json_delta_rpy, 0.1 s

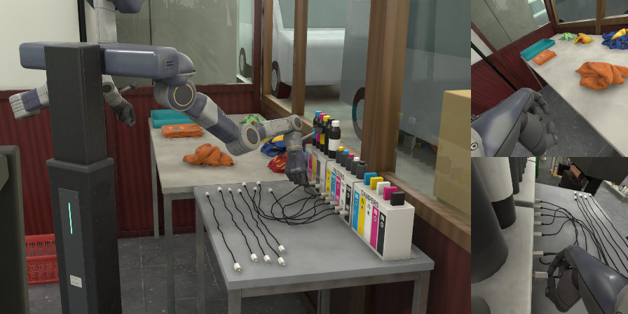R 536 -471 36, 26 -27 -93, -95 -23 -20, 0, tips 13 39 106, 19 52 108, 7 45 63, -10 43 56, -22 42 51. L 451 268 195, 11 -23 -97, -91 -42 0, 7, tips 18 -31 106, 18 -63 108, 7 -44 74, -10 -40 66, -21 -40 59. Base. Camera -1259 -1146 692, 84 46 -28, 48 -88 0

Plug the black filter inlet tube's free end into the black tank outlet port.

{"right": {"position": {"x": 1.0, "y": -0.1, "z": 0.4}, "rotation": {"roll": -0.2, "pitch": 0.0, "yaw": -0.2}, "thumb": {"thumb_x": -0.1, "thumb_y": 1.3, "thumb_z": -1.0}, "index": {"index_x": 0.0, "index_y": -1.0, "index_z": -1.0}}}
